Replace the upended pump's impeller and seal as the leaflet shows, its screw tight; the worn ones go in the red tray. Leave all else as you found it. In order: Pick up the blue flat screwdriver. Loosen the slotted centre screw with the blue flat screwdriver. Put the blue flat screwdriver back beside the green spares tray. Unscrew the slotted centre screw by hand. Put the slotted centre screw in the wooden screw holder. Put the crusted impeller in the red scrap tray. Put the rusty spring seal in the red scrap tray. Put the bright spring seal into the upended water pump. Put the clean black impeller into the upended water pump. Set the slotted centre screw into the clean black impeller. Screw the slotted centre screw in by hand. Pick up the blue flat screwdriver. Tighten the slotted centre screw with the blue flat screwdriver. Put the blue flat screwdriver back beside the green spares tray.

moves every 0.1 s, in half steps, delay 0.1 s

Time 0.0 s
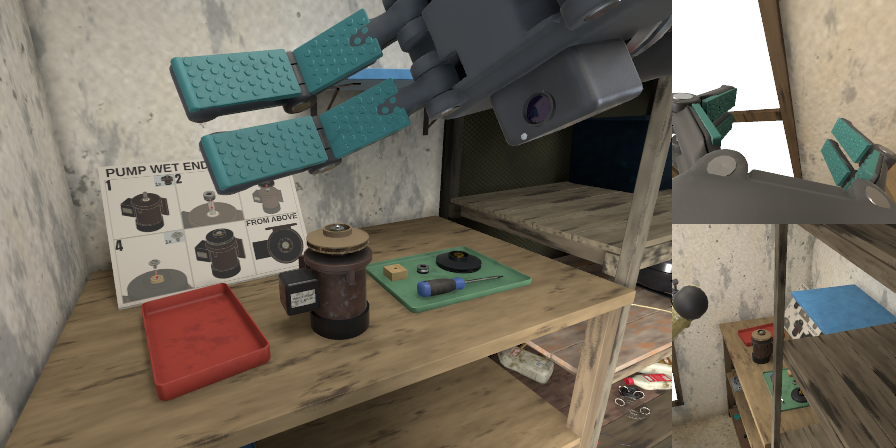C517 R490495269417514446456544578112e635436348

hold
R499500502
R496502514506502499500
R493506533515506498500e513498501
R489510555525510494500e521500504
R488514578531512492500e526502504
R489516595537512490500e531500503
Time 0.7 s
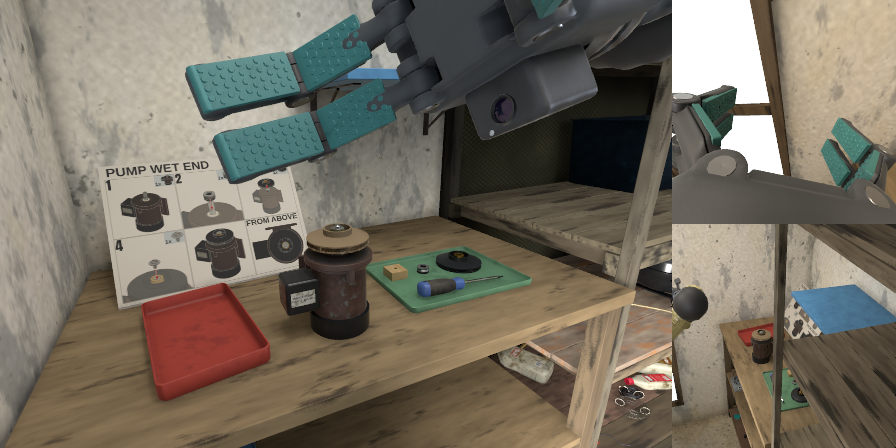C517 R489497276415521451460536584112e638436348

R494516610541514488500e536500504
R502512617541516484500e537498502
R510510618540516482500e536496499
R515508611535514482500e533494497
R517506596530512483500e527494496
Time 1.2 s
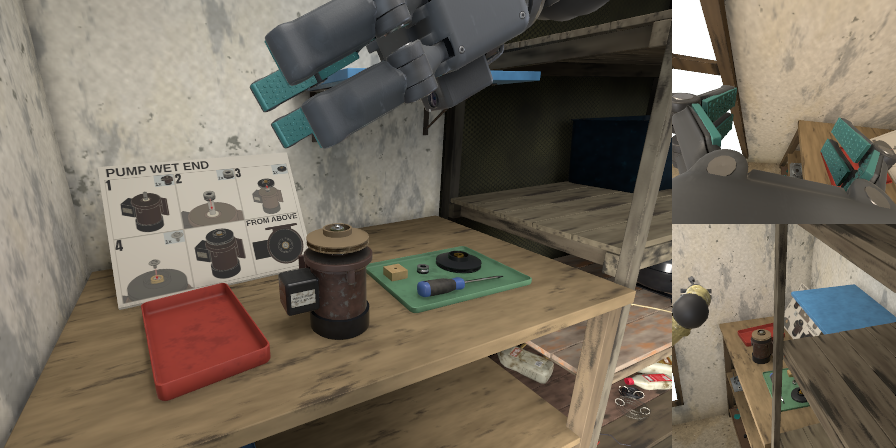C517 R488501306415545474474506596112e647438351

R516504576523508486500e520494494
R512502552516506489500e513494494
R507500523
R501498506
hold
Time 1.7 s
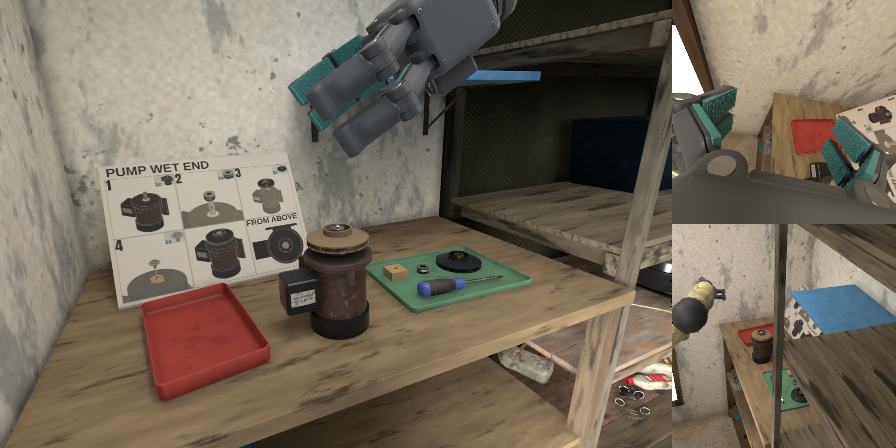C517 R492502324419558489480491598112e652438351

hold
hold
hold
R512504522509502494460
R527510548519504486460
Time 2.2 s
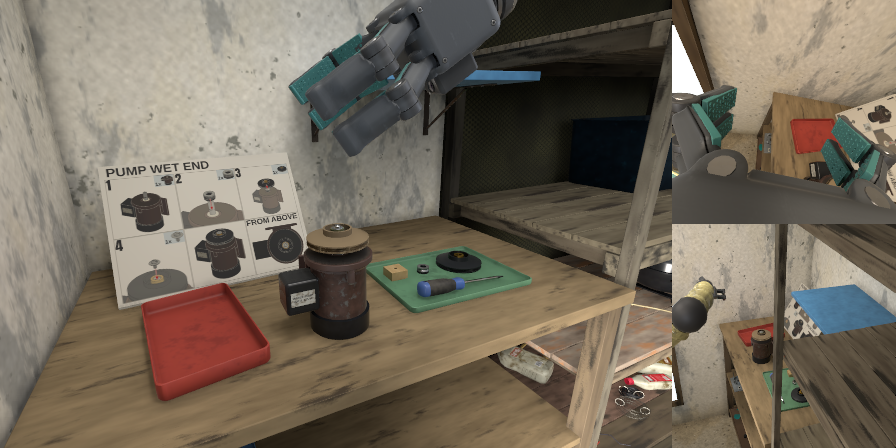C517 R492502325419558490480490598112e652438351

R542516572524504477460
R551524587527506472460e522496495
R554530594528506468478e515488488
R554530591528506463500
R554536591527506461500
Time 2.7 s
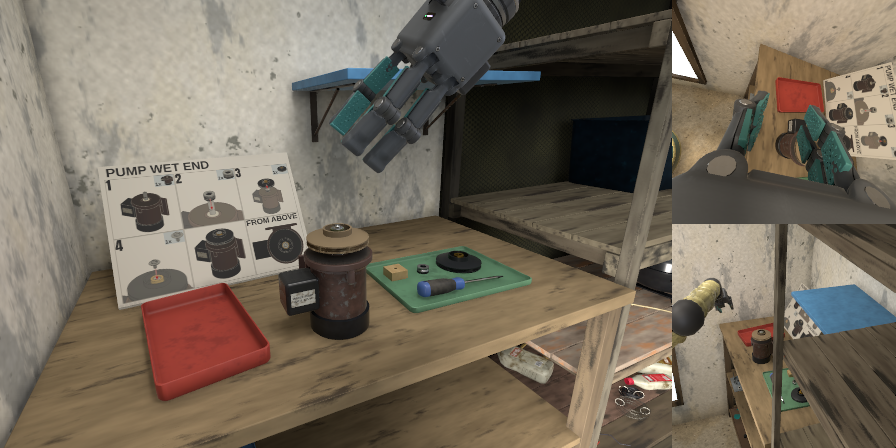C517 R505508347435576509480472594050e658437350

R554544591524506458500
R553550588520504458500
R551554584516504456500
R549560579513506456500
R549564579512506455500
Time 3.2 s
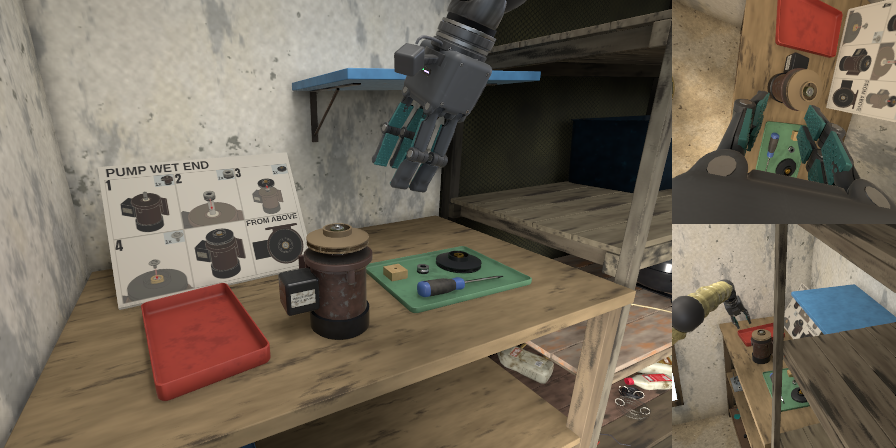C517 R519521371468591526470464588050e654436350

R548566578507504455500e440504502
R546570574505504456500
R545572571503506454500
R544574568500506455500
R543578567497506456500
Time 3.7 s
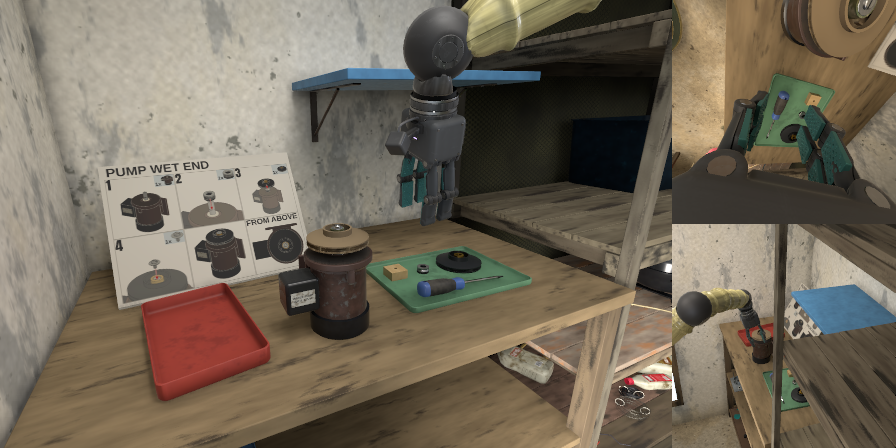C517 R533540391508595530461475588050e639439352

R544580566496508457500
R542578565496508457500
R541576562495508459500
R533566549494508465500
R524550537494508475500
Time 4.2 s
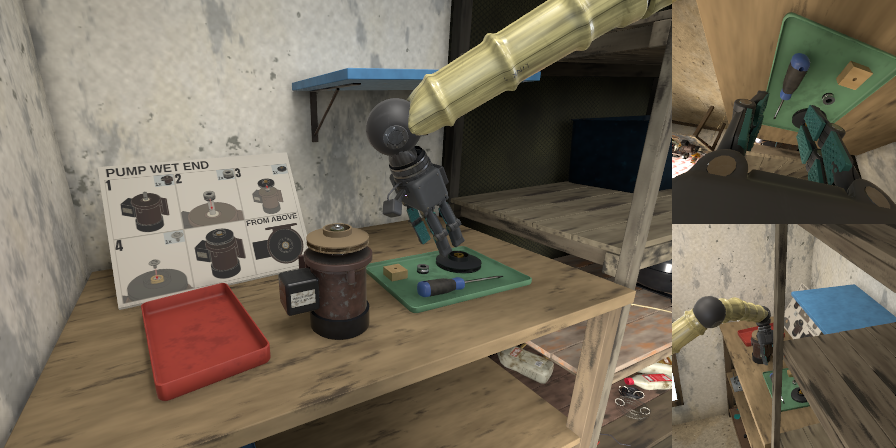C517 R544560409545586524461495592050e619452358

R513526520499504487500
hold
hold
R499500497
hold
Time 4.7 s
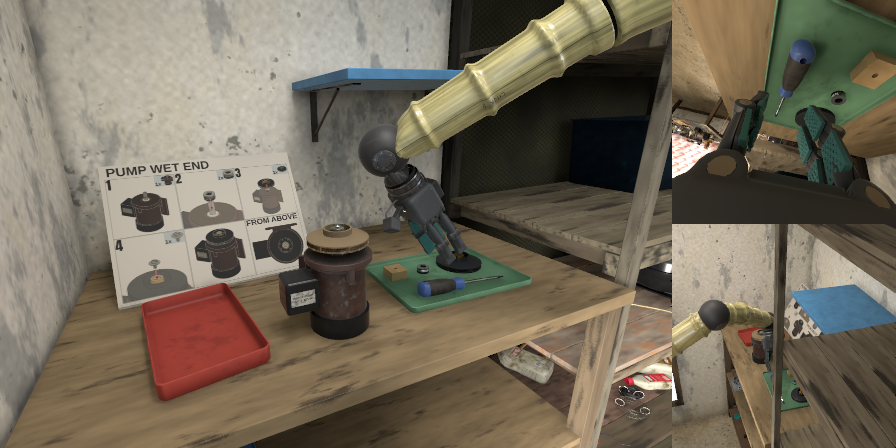C517 R547565413553582521464500593050e613459361

hold
R500518500
R497536501500502500500
R496548502
R498548503
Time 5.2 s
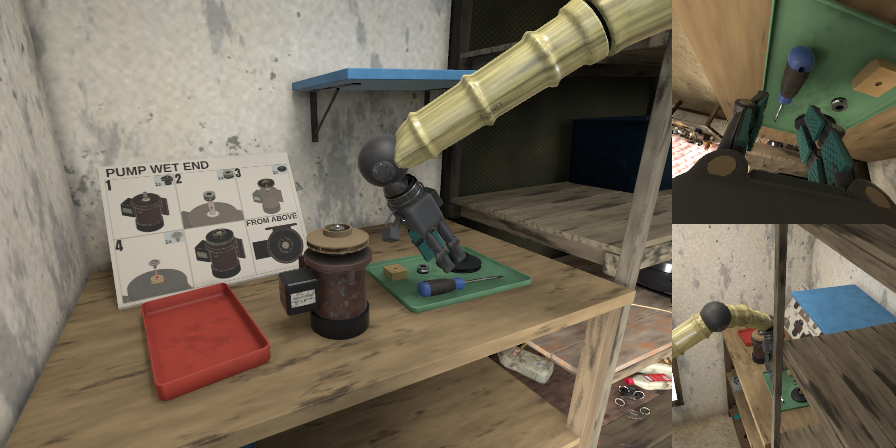C517 R547571413553582520464500593050e612461362

R500546500
R500542500500502500500
R498538499e485516502
R498532499e487512501
R501516498
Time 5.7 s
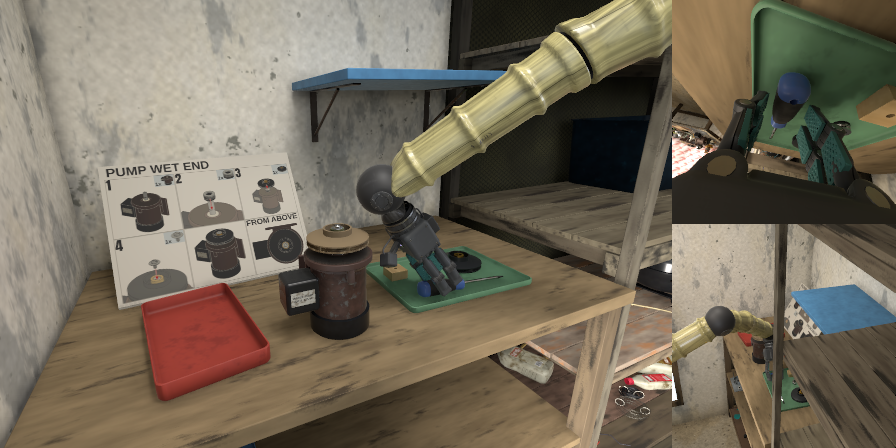C517 R547583413554582520465500594050e608467364

R501504498
hold
R498500499500500500460
R500500500500500500460
R500500500500500500460
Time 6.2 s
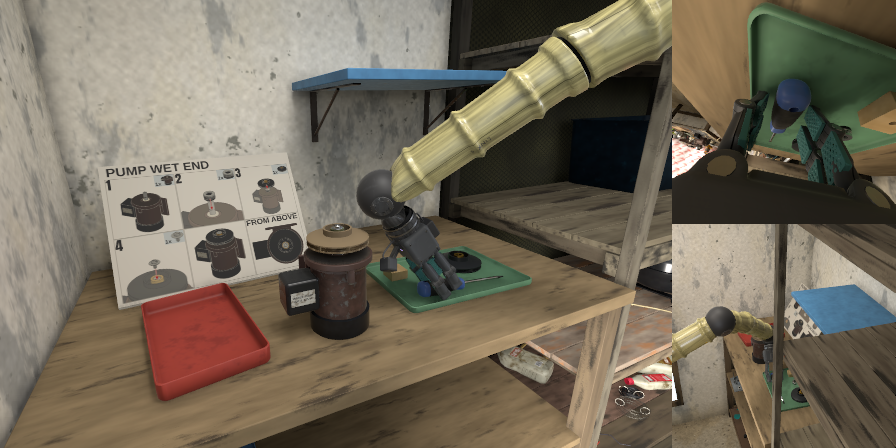C517 R547584413554582520465500594045e607468364

R500498500500500500464
hold
hold
hold
R501476498
R499448497502500501500
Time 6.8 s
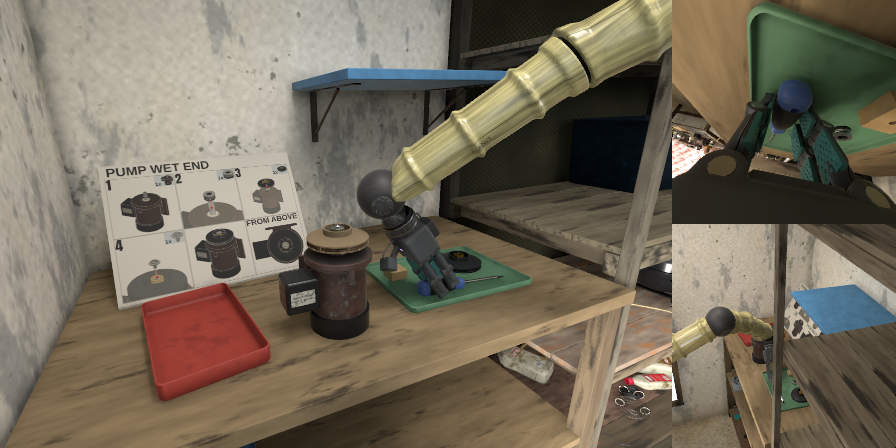C517 R547584413554582520465500594032e607468364

R499420497507504504500
R498404499512510508500
R496402500520518513500
R495408497529526518500
R493410496533528523500
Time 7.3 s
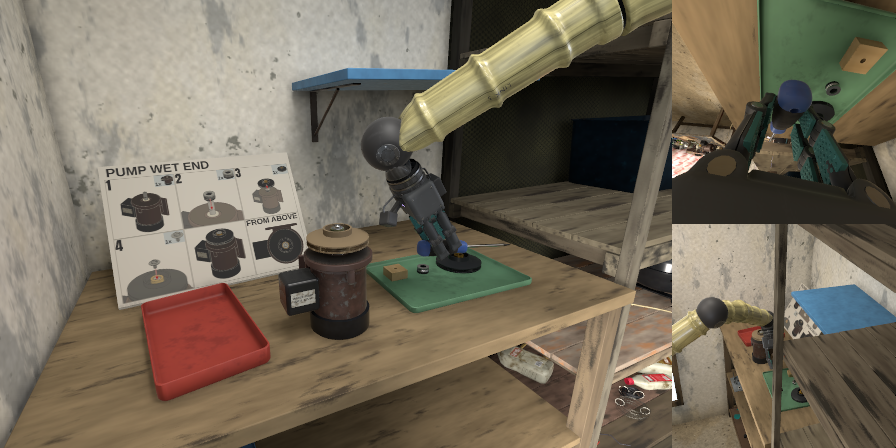C517 R546561413549584525475486596032e614456359

R490408496535530527500e526432452
R489410495534532529500
R486410491532532528500
R485412490531530529500
R480414490530530531500
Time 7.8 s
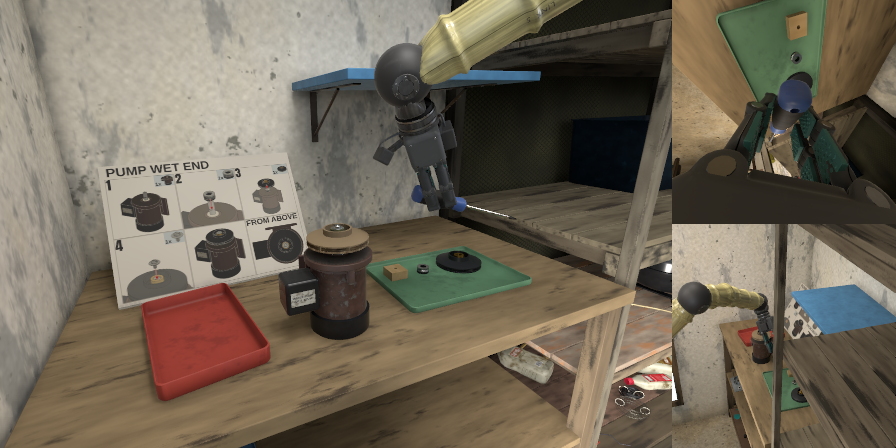C517 R543536412536584539512454588032e621438347

R477416488529530533500
R474416486529530533500
R469418482528528534500
R465420480525528535500e500458441
R458424476524528537500
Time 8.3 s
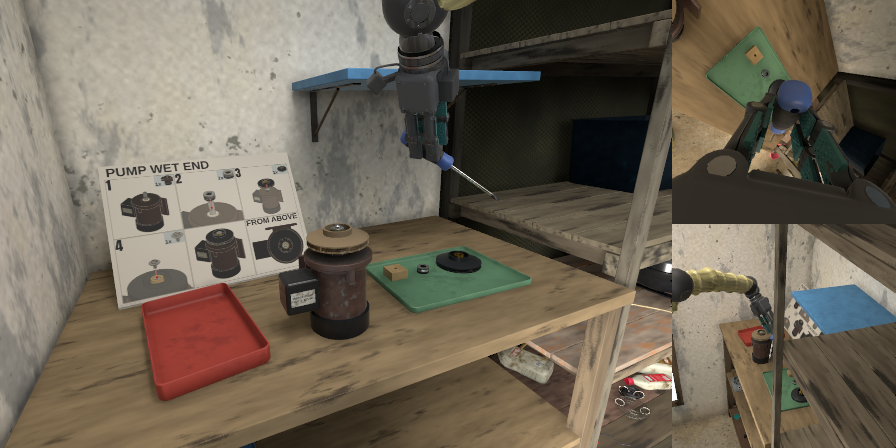C517 R536513408522581554551443565032e625425333

R452428472525528539500
R445438467523528538500
R440448464522528540500
R432460462521526542500
R427468458520524543500
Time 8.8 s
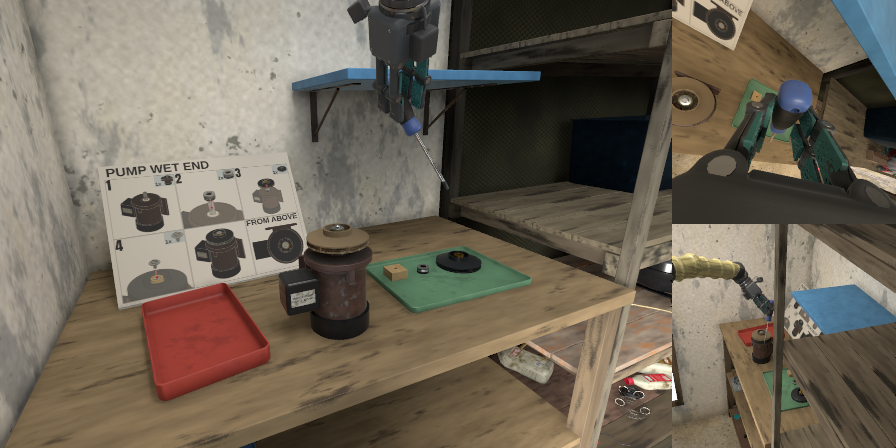C517 R521496400510574566584458534032e621416317

R424480456517524544500
R424492456517524544500e441492436
R425508457515522543500e436496433
R431522459513518539500
R458532476508510521500
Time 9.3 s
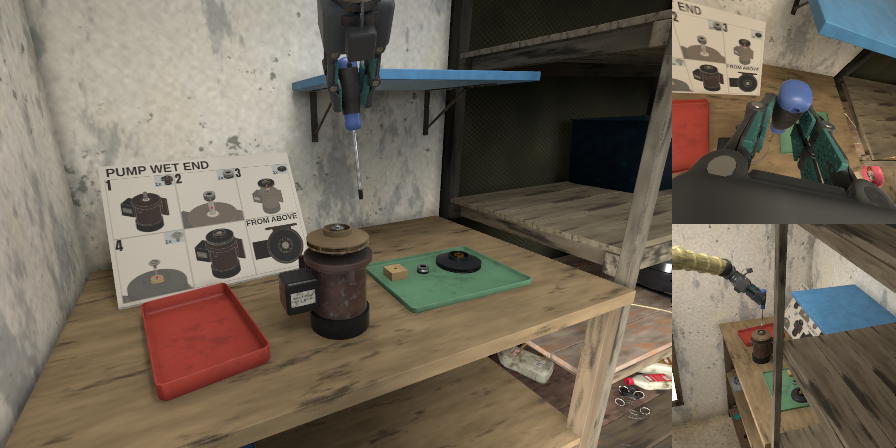C517 R500494388497564577599494509032e606414300

R484536492503502507500
R498524499
R501508498
hold
hold
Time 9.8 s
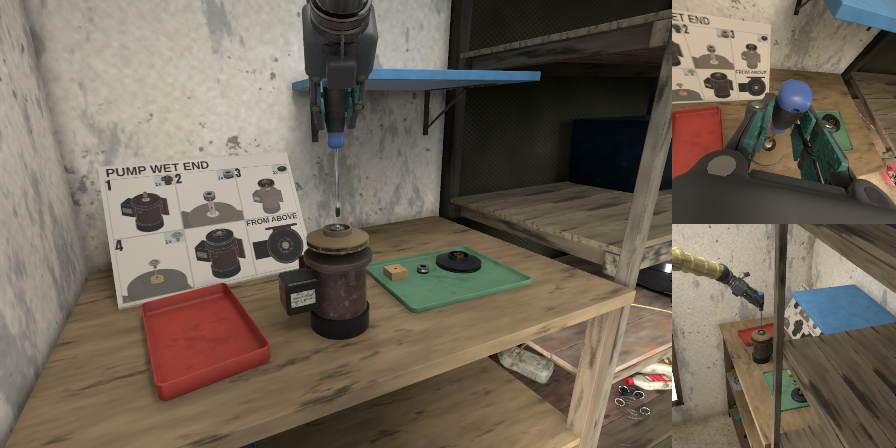C517 R496500386495562578600500507032e599415296

R499508502
R499514502
R500516500
R500514500
R500510500
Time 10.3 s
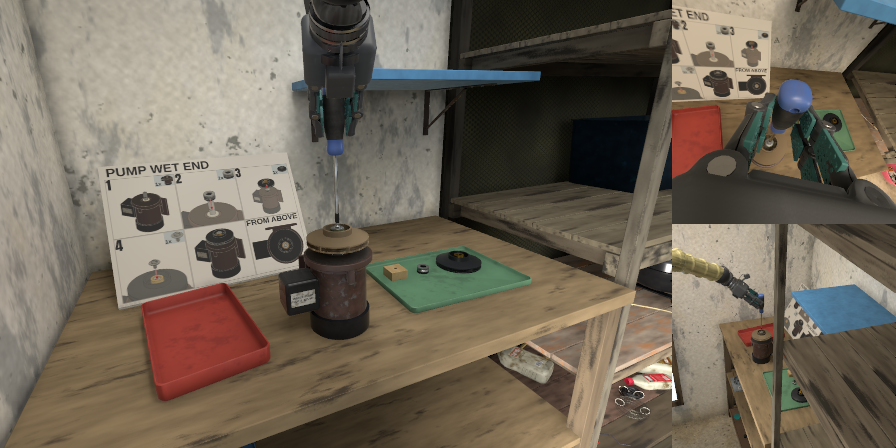C517 R496503386495562578600500507032e598416296

R500508500
hold
hold
hold
R502502501499494502500
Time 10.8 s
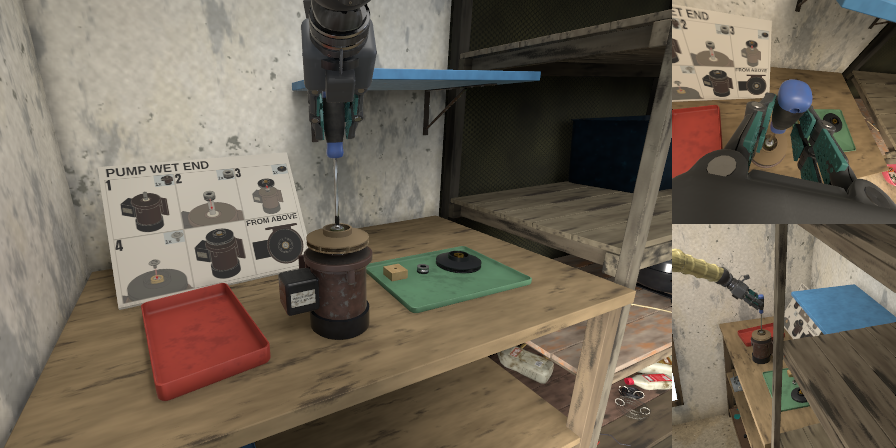C517 R496504386495562579600499507032e598416296

R503498502499486502500
R504498500499480502500
R504498500500480500500
R503502499500486500500
R498506499
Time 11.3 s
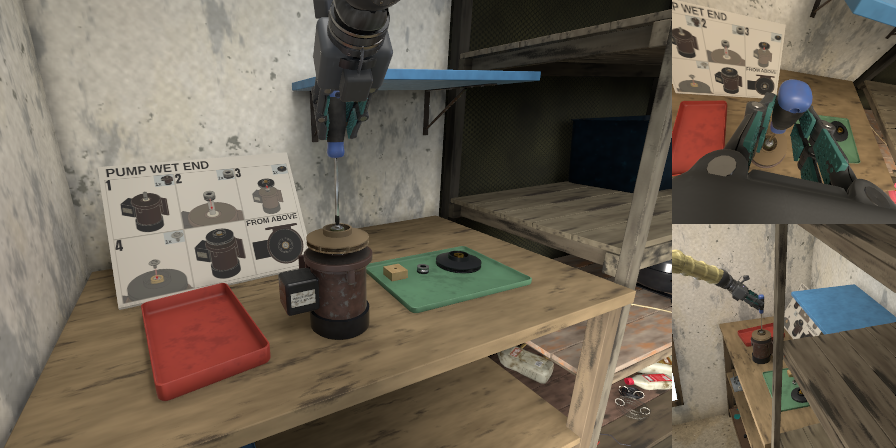C517 R497504386484562577598500521032e604414298

hold
hold
hold
hold
R500500500
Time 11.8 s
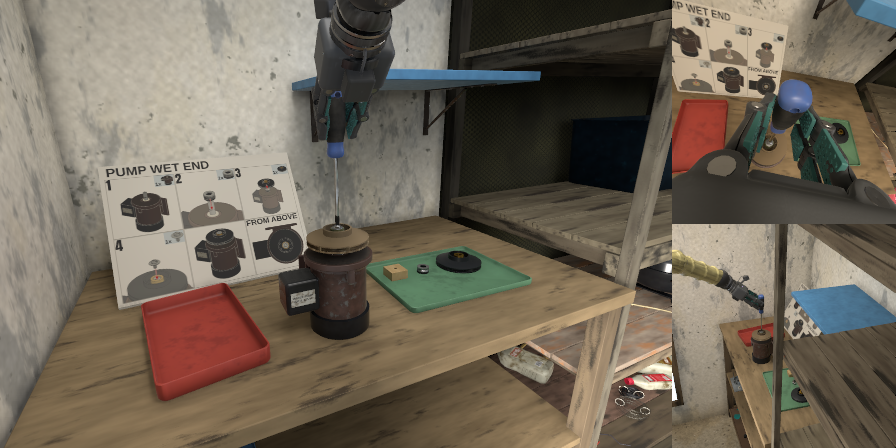C517 R497504386483562577598500522032e605414298

R501498498
hold
hold
R500502500
R498506499
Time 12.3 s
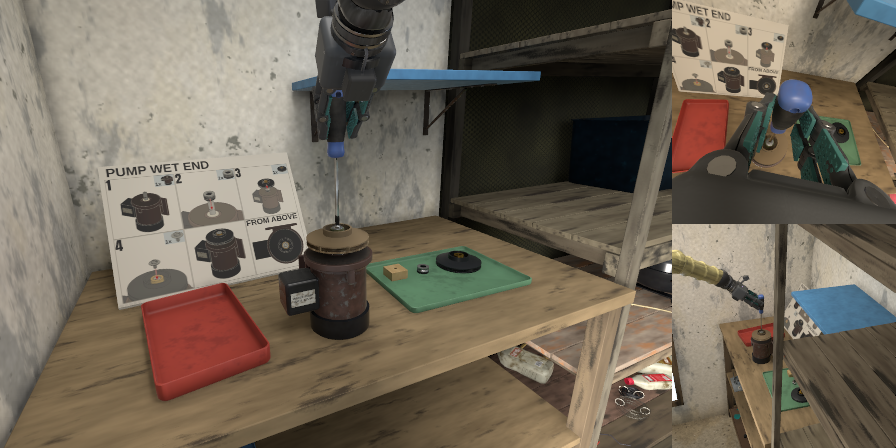C517 R497504386483562577598501522032e605414298

hold
hold
R499506502498500499500
hold
hold
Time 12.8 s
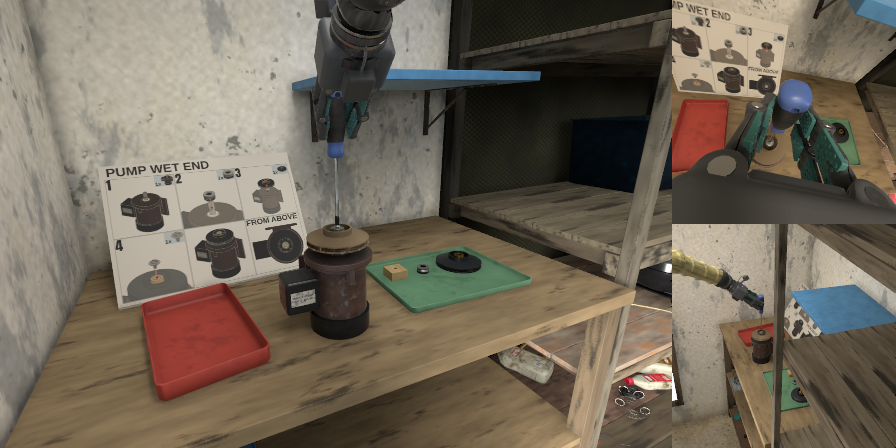C517 R497504386483562577598500522032e605414298

R500502500500504500500
R499498502498508499500
R497498501498508499500
R498498499500508500500
R499500497
